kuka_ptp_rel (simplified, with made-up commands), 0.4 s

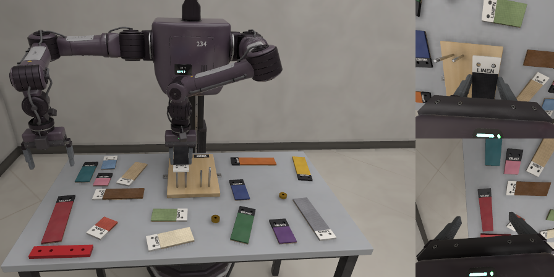R joints 101 87 -107 102 -83 -1 99, 389 -470 1021, 0 0 -100, -11 99 0, 110. L joints 93 0 -112 110 -68 -5 19, 292 -51 958, 0 0 -100, -1 -100 0, 57. Torso joints 838. Base. Camera 1238 -56 1553, -88 10 -47, 9 100 3

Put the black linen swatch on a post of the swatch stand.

R: PTP_REL {A1 -0.92, A2 -0.22, A3 -0.44, A4 -0.26, A5 1.28, A6 -0.18, A7 -0.07}
R: GRIP(70.0)
L: PTP_REL {A1 -0.75, A2 -0.28, A3 -0.75, A4 -1.27, A5 0.39, A6 0.26, A7 -0.96}
L: GRIP(47.3)
